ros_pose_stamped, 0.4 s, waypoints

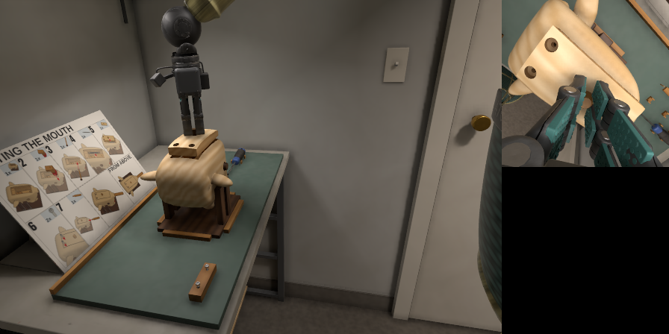R 743 -317 1085, 0 0 -100, 57 -82 0, 11. Base. Camera 293 342 1329, 37 -83 -42, -92 -39 -4
pose: {position: {x: 0.7431, y: -0.3165, z: 1.0854}, orientation: {x: 0.955, y: 0.297, z: 0.001, w: 0.000}}
gripper: {position: 0.0111}
base: {forward: 0.0000, left: 0.0000, turn_left: 0.000}

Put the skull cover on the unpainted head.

pose: {position: {x: 0.7433, y: -0.3173, z: 1.0744}, orientation: {x: 0.955, y: 0.298, z: 0.002, w: 0.000}}
gripper: {position: 0.0004}
